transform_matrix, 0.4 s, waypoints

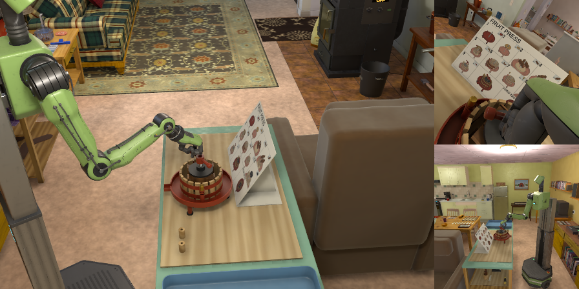R 537 -216 221, 4 5 -100, 96 -26 2, 0, tips 21 44 80, 18 46 124, 6 43 75, -10 41 66. Base. Camera -196 -1507 1292, 45 69 -57, 83 -56 -1
matrix: 0.262 0.964 0.038 0.537 0.963 -0.264 0.049 -0.216 0.058 0.024 -0.998 0.221; gripper: 0.000; thumb: 0.021 0.044 0.080; index: 0.018 0.046 0.124; middle: 0.006 0.043 0.075; ring: -0.010 0.041 0.066
base: 0.000 0.000 0.000

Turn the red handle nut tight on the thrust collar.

matrix: 0.362 0.931 0.051 0.582 0.930 -0.365 0.043 -0.257 0.059 0.032 -0.998 0.219; thumb: 0.021 0.045 0.080; index: 0.017 0.048 0.124; middle: 0.007 0.043 0.075
